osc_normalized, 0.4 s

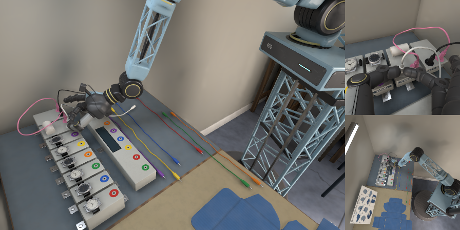R 972 9 83, 85 7 -52, 9 -100 0, 4, tips 0 -16 159, 30 110 168, 0 11 160, -30 112 167. Base. Camera 756 662 612, -22 -76 -61, -97 21 9

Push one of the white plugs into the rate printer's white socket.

[0.007, 0.000, 0.072, 0.000, 0.000, 0.000, 0.83, 0.000, -0.007, 0.003, 0.000, 0.040, -0.030, 0.000, 0.014, 0.001, 0.000, 0.030, -0.027, 0.000, 0.000, 0.000]
